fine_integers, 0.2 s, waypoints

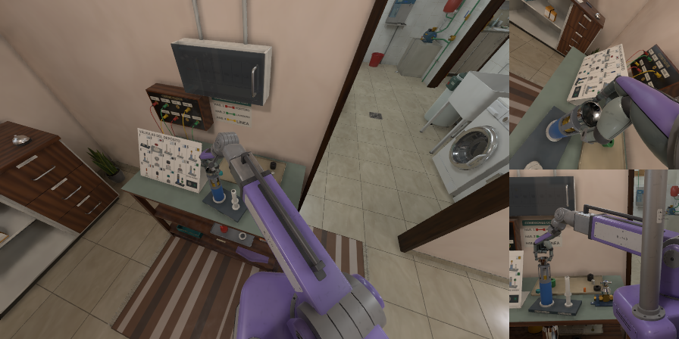R 539 412 264, 0 0 -100, 45 89 0, 30, tips 15 13 122, 15 81 123, 6 36 87, -9 31 79, -18 32 70. Base. Head 4 49. Camera 33 178 863, 65 4 -76, 7 -100 0
53945,41219,26387,-7333,-30527,-37,3014,1497,1332,12210,1527,8063,12298,604,3630,8683,-889,3126,7894,-1838,3238,7044,0,0,0,679,8558

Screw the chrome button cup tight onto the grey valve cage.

53951,41236,26393,-7332,-30528,-39,2922,1497,1170,12213,1527,7577,12298,600,3654,8697,-892,3153,7872,-1823,3248,7117,3,-2,0,671,8560
